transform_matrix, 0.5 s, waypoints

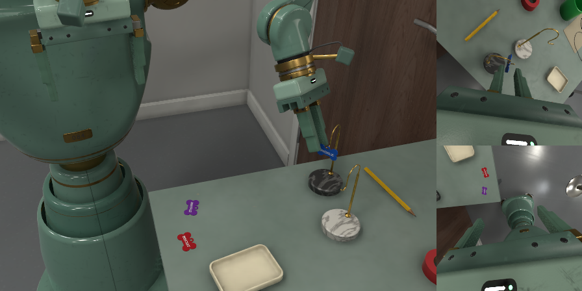R 410 40 268, 0 0 -100, 0 -100 0, 110. L 472 386 105, 52 11 -85, 50 -84 20, 21. Camera 978 -9 570, -74 30 -61, 38 92 0
right matrix: 1.000 0.000 -0.001 0.410 0.000 -1.000 -0.001 0.040 -0.001 0.001 -1.000 0.268; gripper: 0.110
left matrix: 0.690 0.500 0.523 0.472 0.527 -0.843 0.110 0.386 0.496 0.200 -0.845 0.105; gripper: 0.021

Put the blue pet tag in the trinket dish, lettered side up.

right matrix: 1.000 0.000 -0.001 0.409 0.000 -1.000 0.000 0.040 -0.001 0.000 -1.000 0.268
left matrix: 0.695 0.492 0.525 0.475 0.522 -0.847 0.103 0.387 0.495 0.202 -0.845 0.101; gripper: 0.000
